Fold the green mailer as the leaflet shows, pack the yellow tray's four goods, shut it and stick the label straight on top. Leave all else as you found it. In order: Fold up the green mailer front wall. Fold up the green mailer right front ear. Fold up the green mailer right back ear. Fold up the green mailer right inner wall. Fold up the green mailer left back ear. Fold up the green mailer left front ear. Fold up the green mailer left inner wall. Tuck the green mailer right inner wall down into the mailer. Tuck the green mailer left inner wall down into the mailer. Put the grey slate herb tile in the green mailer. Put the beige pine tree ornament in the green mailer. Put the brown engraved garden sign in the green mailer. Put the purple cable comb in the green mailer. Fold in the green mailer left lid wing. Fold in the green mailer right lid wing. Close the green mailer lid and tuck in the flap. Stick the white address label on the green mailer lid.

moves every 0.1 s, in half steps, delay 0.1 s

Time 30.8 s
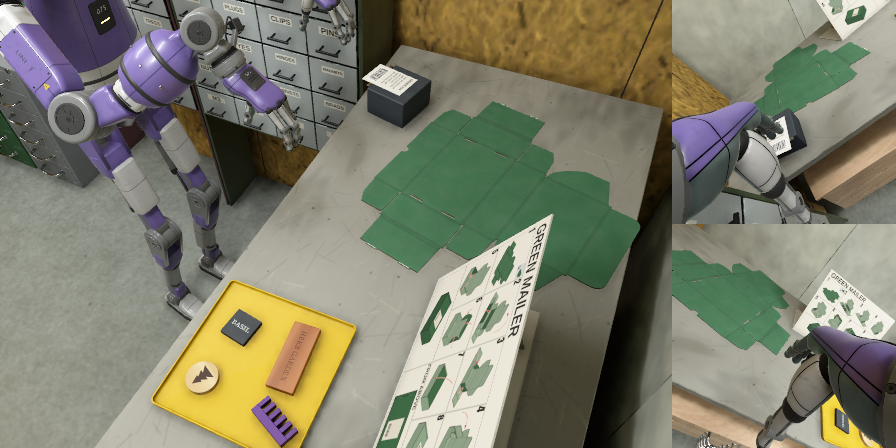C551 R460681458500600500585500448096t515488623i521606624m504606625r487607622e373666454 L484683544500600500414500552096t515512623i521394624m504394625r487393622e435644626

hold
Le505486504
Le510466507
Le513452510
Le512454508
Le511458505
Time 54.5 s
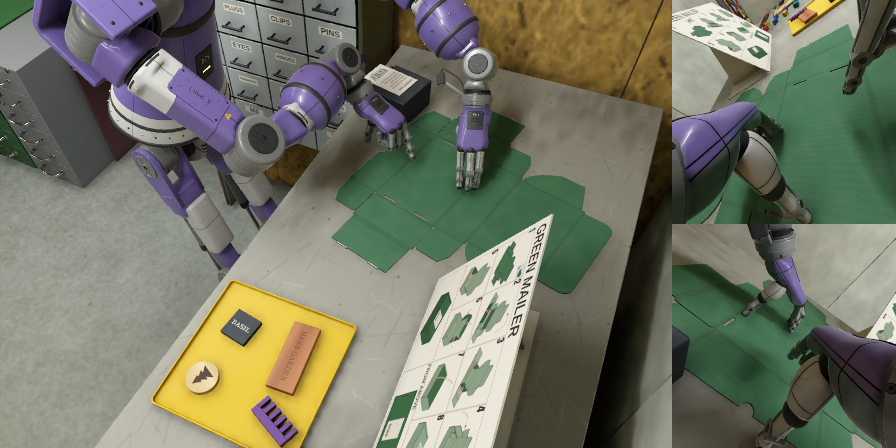C551 R520719483506600496581493442072t515488623i515606624m506544574r490540567e455673436 L561726472502600497517503599096t516513623i521394624m502390624r487393622e520647543

Lm507514503
hold
Lt507489503m505514503
Lt506489503m504514503
Lt506488503m504515503
Lt505488503
L485536509
L485538509t505487503m504516503
Lt504487504m503516504
L485540509
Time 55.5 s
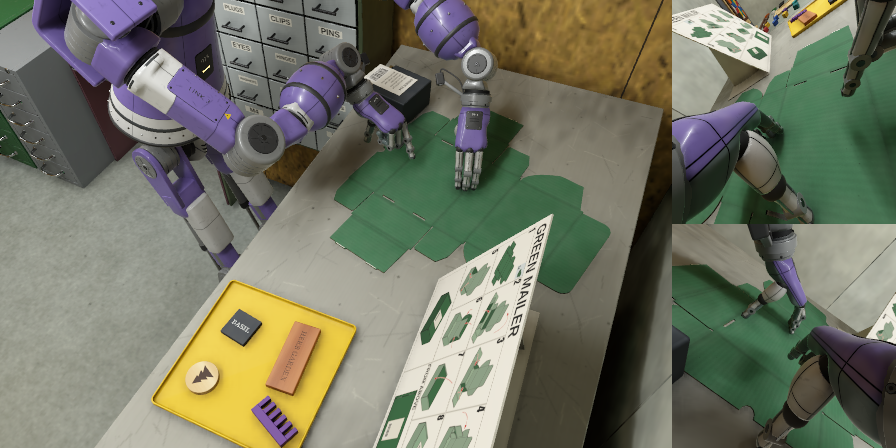C551 R520719483506600496581493442072t515488623i515606624m506544574r490540567e455673436 L560726472502600497517503599096t517513623i521394624m505392624r487393622e520647543

Lt504486504m503517504
Lt503486504
hold
Lm503517503
Lt503486504
hold
Lt502485504
Lm502517503
Lm502518503
Lt502485504
L487540509
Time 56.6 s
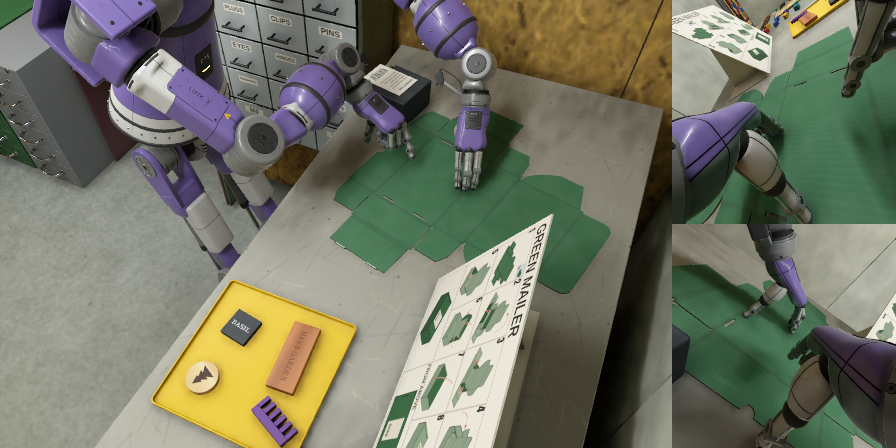C551 R520719483506600496581493442072t515488623i515606624m506544574r490540567e455673436 L560726472501600496517504598096t516513623i521394624m504393625r487393622e520647544

hold
Rt500504502i500496502
R501504498t500502501i500498501
R498506499t500504501i500499500 Lm503519503
R496508500t500502501i500499501 Lt502484504
R494506499t500503501i500497501
R495506498t500504501i500494502
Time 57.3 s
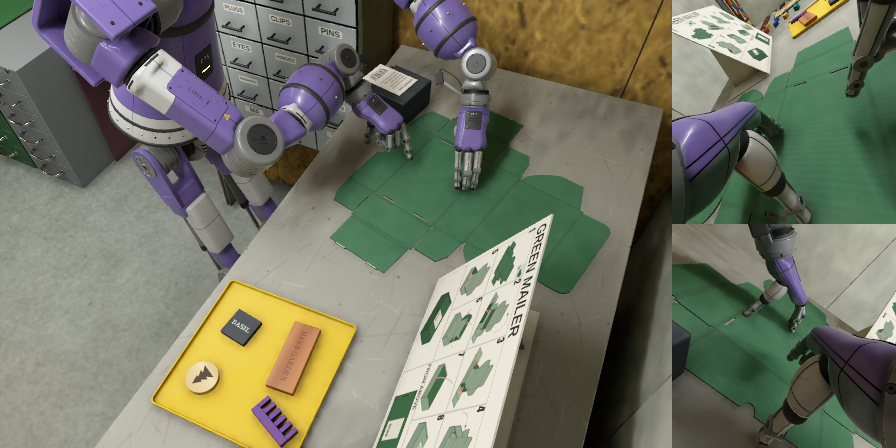C551 R519719483506600496581492442067t515492624i515603624m506544574r490540567e454673436 L560726472501600496517504598096t515513623i521394624m504393625r487393622e520647544

R495508498t500501500i500499500 Lm503519502
R495508498t500503500i500497500
R495508498t500503499i500499499 Lm504520502
R494508499t500504500i500501499 Lt502483504
R496508500t500504500i500502499
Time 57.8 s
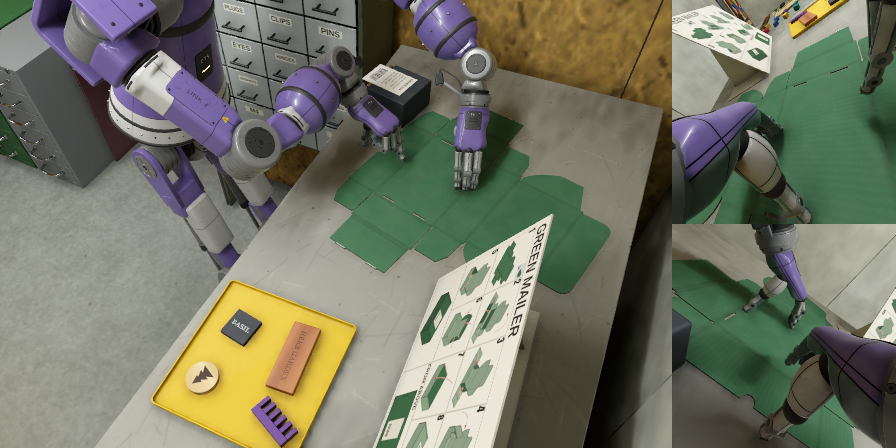C551 R517721483506600496581493442057t515497625i515594627m506544574r490540567e453674435 L560726472501600496517504599096t515513623i521394624m504393625r487393622e520647544

R496506500t500505500i500497498
R496506498t500507501i500501500m500500499r500500499
R495506498t500499500i500508498m500499500 Lt502482504
R495508498t500501499i500504499
R494508499t500501498i500494499m500500501 Lm503520503
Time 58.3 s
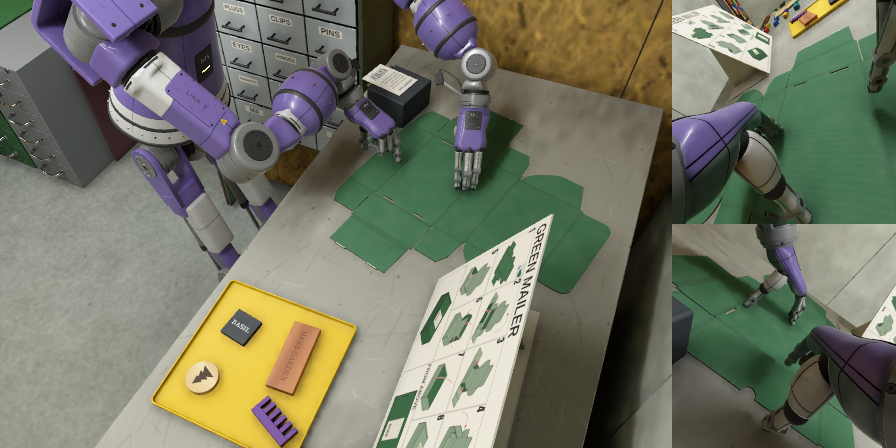C551 R515722483506600496581492442051t515503625i515596627m506544574r490540566e451676435 L560726472501600496517504599096t515513623i521394624m504393625r487393622e520647544

R494506499t500503497i500494499
R494506499499502502500t500505493i500497498 Lt501481504
R496508498i500494490 Lm504521503
R496508498t500503495i500491485
R496508498t500505491i500496491
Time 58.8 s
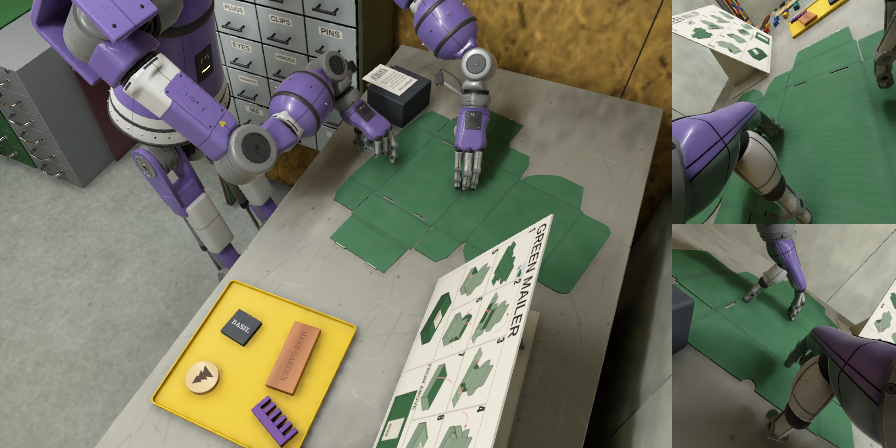C551 R513723483506600495580493441042t515508618i515587624m506544575r490540566e450677435 L560726472501600496517503599096t515513623i521394624m504393625r487393622e520647544

R496510498t500505491i500498492 Lt501481505
R496514498t500505493i500498496
R502526496t500505500i501493497m500500498r500500499 Lt501480505
R504538495t500501499i500499499m500500499r500500501e496506500 Lm504522503
R510534493t500504499i500496499m500500499r500500499e498502499
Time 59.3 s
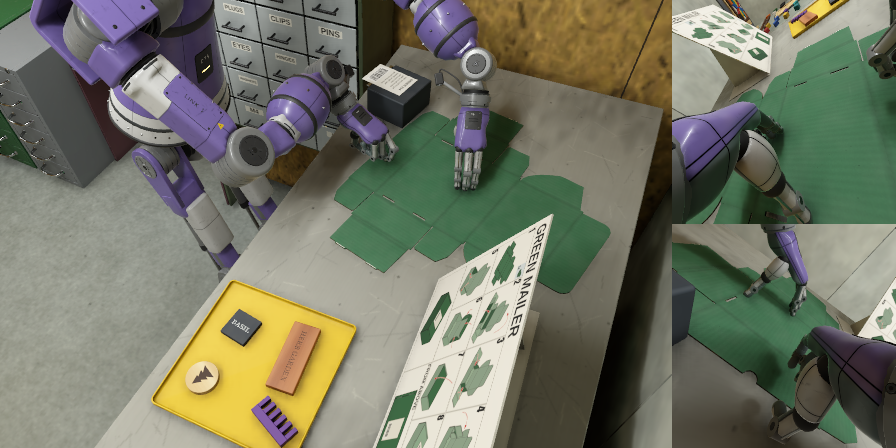C551 R512727482506600495580493441030t515516609i516578610m506544574r490540565e449678434 L560726472501600496517504599096t515512623i521394624m504393625r487393622e520647544

R513516491t501508497i501494498m500500497r500500497e502500496
R515508487t501499500i500502499m500500501r500500501e502498495
R516506485t501496500i500505499r500500502
R515500487t501494501i499507500 Lt502482504m503523503
R510494492t501497500i500502500 Lt502483504
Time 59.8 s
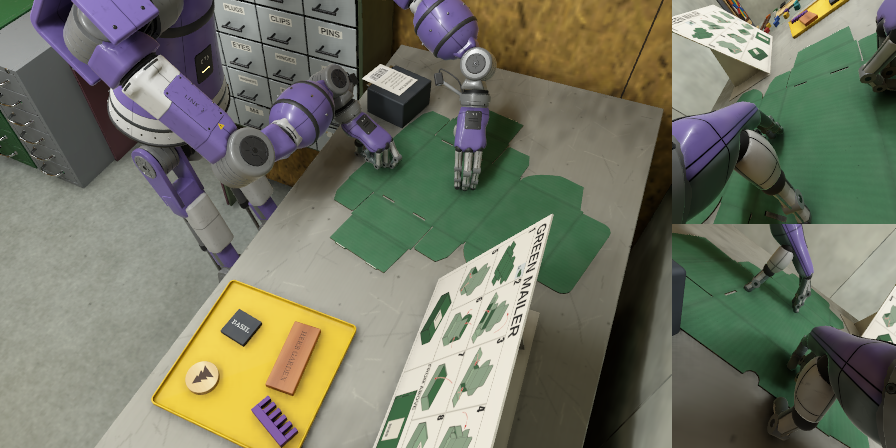C551 R514730480506600496581493441029t516517607i516577608m506544574r490540566e449678434 L560726472502600496516504599096t515512623i521394624m504393625r487393622e520647544

R510486493t500498500 Lt501484504
R510478493i500499500
R513472491t499501499
R517468488t499502499
R517466486
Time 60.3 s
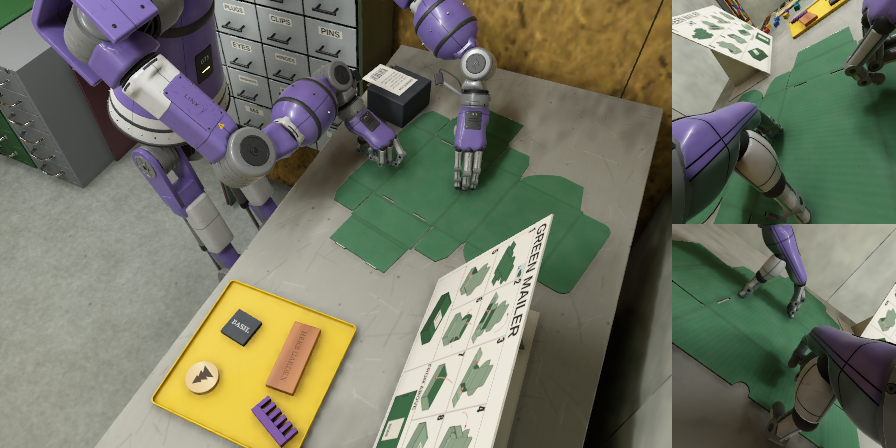C551 R516726478506600495580493441033t516514608i516579607m506544574r490540566e450676432 L560726472501600496517504599096t515513623i521394624m504394625r487393622e520647544

R522462481t500501500 Lt501484504m503522502
R531460475e516474483
R542460466e517470481
R550470459e515472482
R553484456e513476486
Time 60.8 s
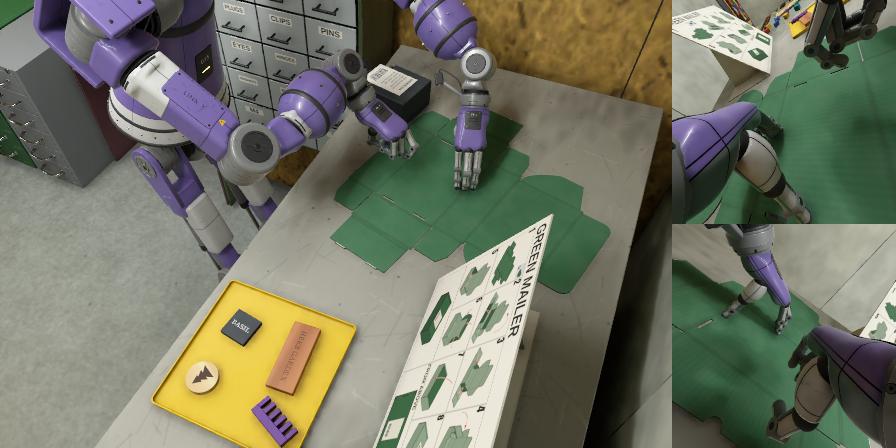C551 R522715473506600495580493441031t516515607i516578607m506544574r490540566e454670429 L560726472501600496517504599096t515513623i521394624m504394625r487393622e520647544

R556500455e509482489 Lt501484503
R552516458e506490496
R546528462e504496500
R539534467501500498500e503498503
R528528478 Lt502483504
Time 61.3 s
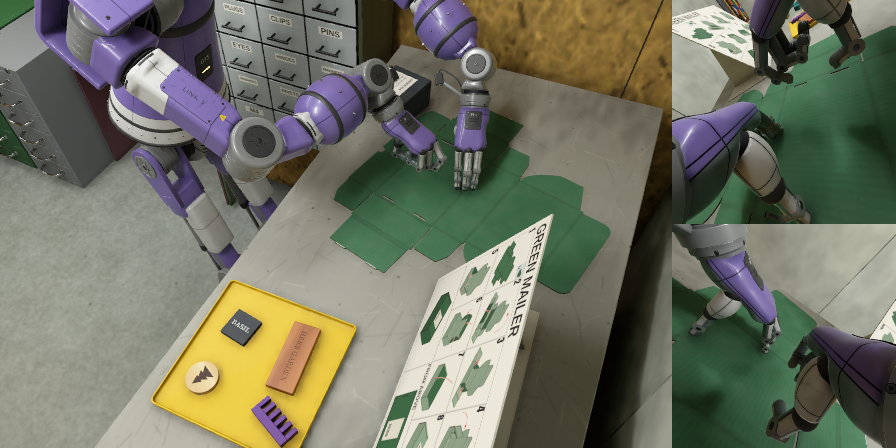C551 R535716461505600495580493441031t516515607i516578607m506544574r490540566e456666427 L560726472501600496517504599096t515514622i521394624m504394625r487393622e520647544

Rt500499501i500501502
R479494503t499494509i499507511
R443476509t499490514i499507515 Lt501482505
R447476506t500491513
R475488502t500495507i500504506 Lm503521503
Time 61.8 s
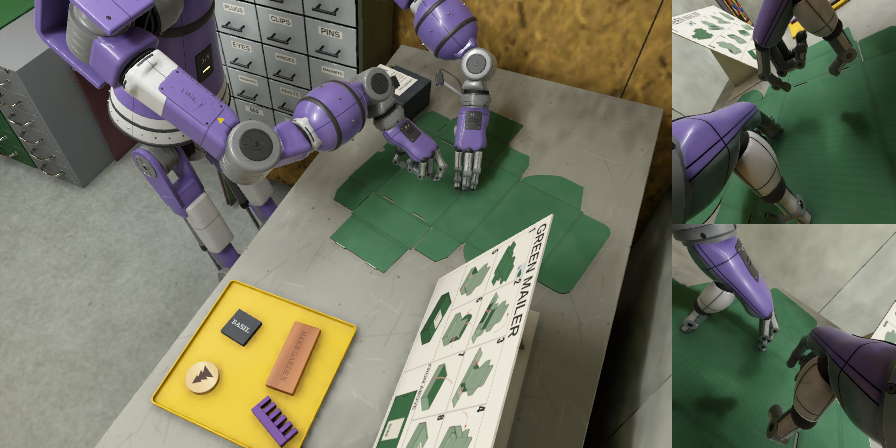C551 R533717460506600496580492441040t515509616i515586619m506544574r490540566e454667424 L560726472501600496517504598096t515514622i521394624m504394625r487393622e520647544

Ri500503502 Lt502482504
hold
Lm503521502
hold
hold
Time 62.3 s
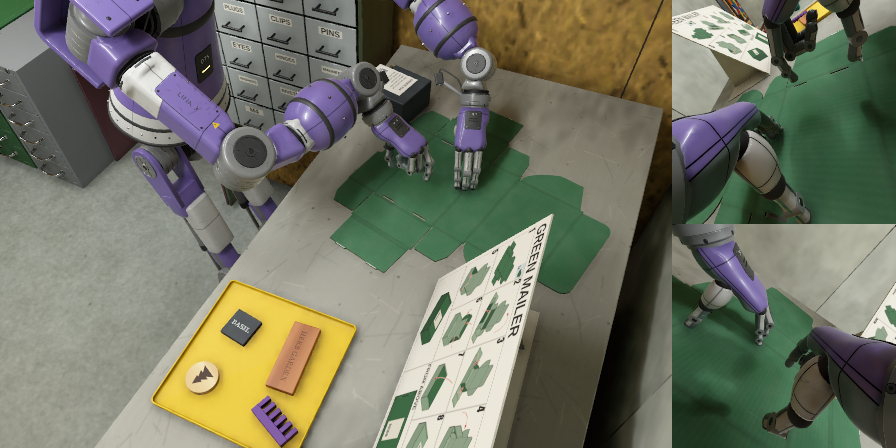C551 R529715460506600496580492441047t515505624i515589624m506544574r490540566e453668423 L560726472501600496517504599096t515512623i521394624m504394625r487393622e520647544

R505504498
hold
hold
R468492488
R434486476501496503500 Lm503520502
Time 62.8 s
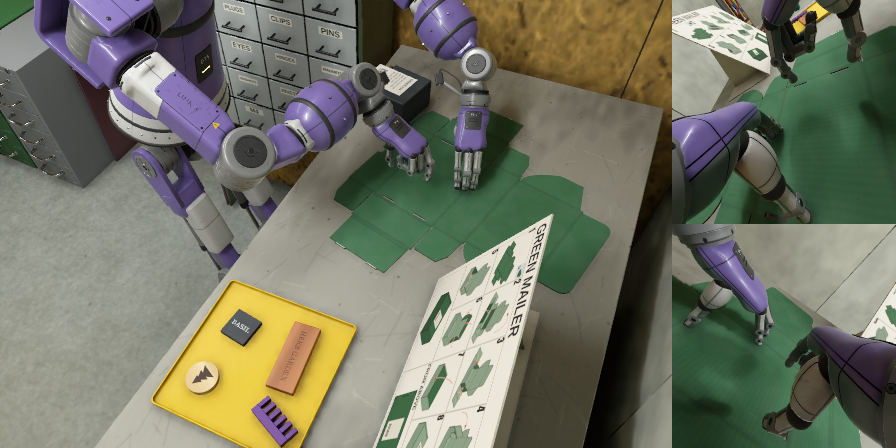C551 R529715460506600496580492441047t515504623i515589624m506544574r490540566e453668423 L560726472501600496517504599096t515513623i521394624m504394625r487393622e520647544

R417504469505490509500e447506434
R426528470508484512500e445504438 Lt501482504
R456526480505488509500
R485512493 Lt502481505
R500504500501500503500
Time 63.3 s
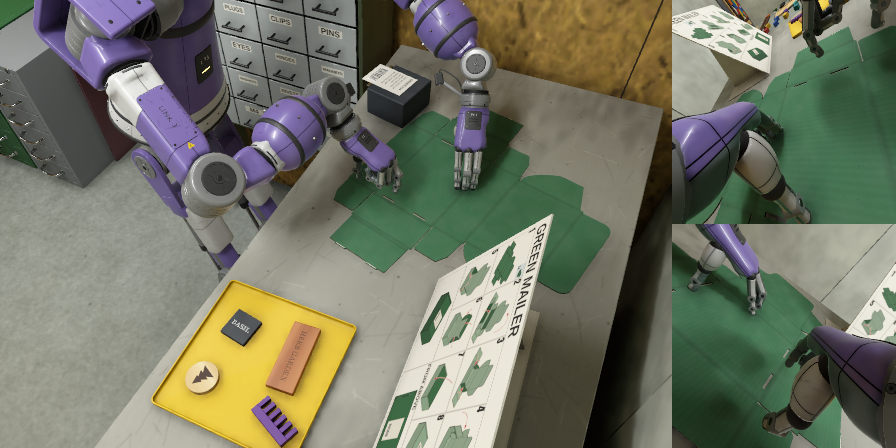C551 R512717454501600499585499448047t515504623i515590624m506544574r490540566e441669409 L560726472501600496517504599096t515513623i521394624m504394625r487393622e520647544

hold
R504502502t500501498i501497496 Lm503520503
R501506518500502500500t500505492i501491487
R499512537499504497500t500511484i501490484
R497516549497506497500t501513493i500494499m500500499r500500499
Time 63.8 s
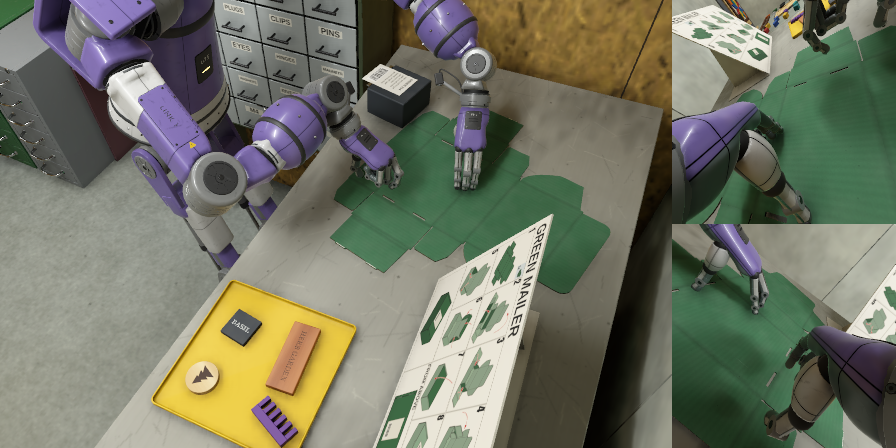C551 R511717456501600500585499447039t516509618i516581615m506544574r490540566e441670410 L560726472501600496517504599096t515512623i521394624m504393625r487393622e520647544

R497514549497506497500t499500498i499501499m501500500r500500499
R497514549497506497500t500500497i500500498r500500501
R499514546497506497500t500506498i501491495m500500499r500500499 Lt502483504
R498514548497506497500t499498498i500500497m499500500r500500501
R498516548497504497500t500499501i500500499r500500499e516510542
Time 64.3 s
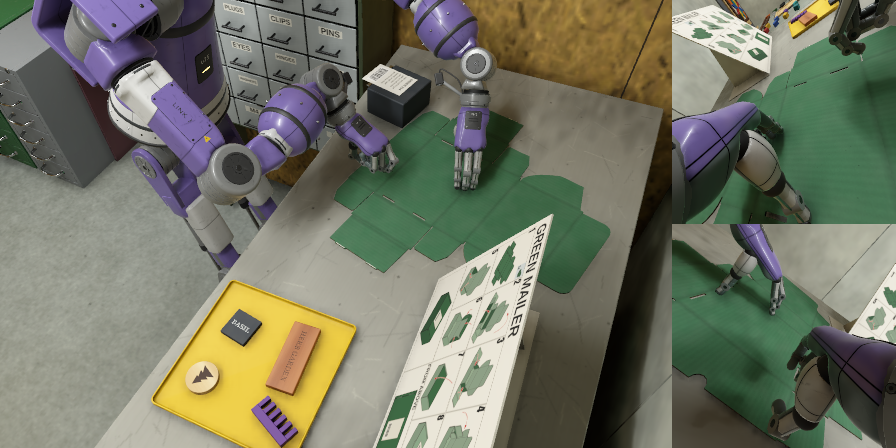C551 R510721470504600497582495442025t516519610i516574610m506544574r490540566e445675421 L560726472501600496517504599096t515512623i521394624m504393625r487393622e520647544

R502518543t501497496i500504498m500500501r500500501
R509520539500502500500t501500497 Lm503521503
R511522534t500500497
R513524530500500500500
R511524518 Lt502484504
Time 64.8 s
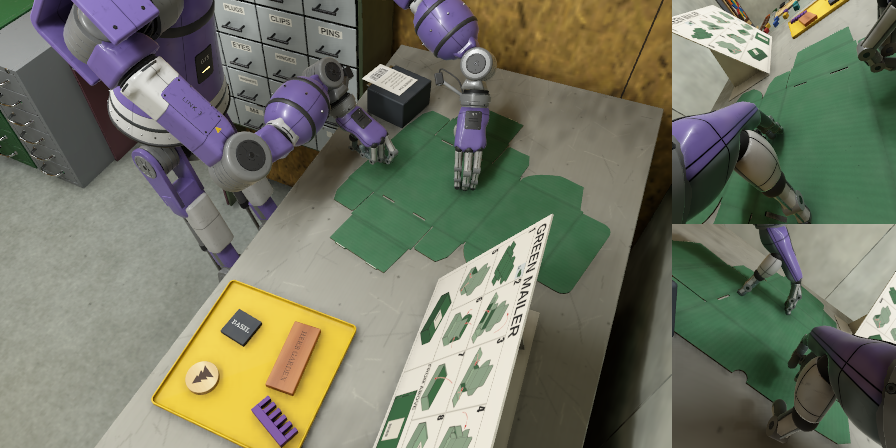C551 R511726480505600496580493441030t516516607i516578607m506544574r490540566e448678431 L560726472501600496517504599096t515512623i521394624m504393625r487393622e520647544

R508522506
R504522500
R505522498 Lm503521502
R503514497
hold
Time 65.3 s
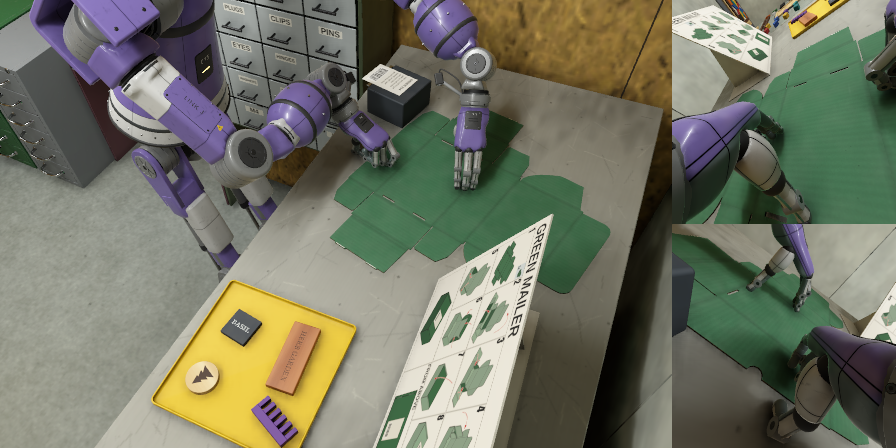C551 R512730482506600496580493441030t515516607i516578607m506544574r490540566e448679435 L560726472502600496517504599096t515512623i521394624m504394625r487393622e520647544

Lt502484503
hold
hold
Rt501499501
R504508495
R510508492t501498501 Lt503483504
